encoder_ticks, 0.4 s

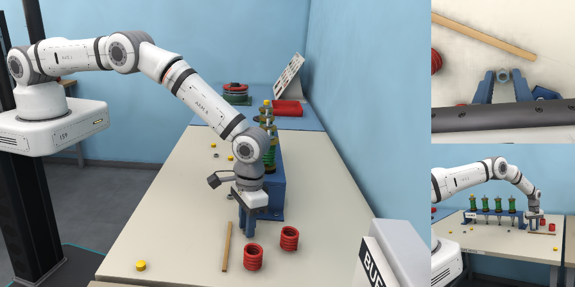R joints 7 76 49 0 55 -48, 776 -94 16, 0 0 -100, -65 76 0, 28. Torso joints 591. Base. Camera 928 -724 507, -32 87 -38, 94 35 1
2132,2913,2604,2044,2675,1503,28,591,0,0,2048

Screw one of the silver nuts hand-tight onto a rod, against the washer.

2132,2916,2602,2044,2674,1504,0,591,0,0,2048
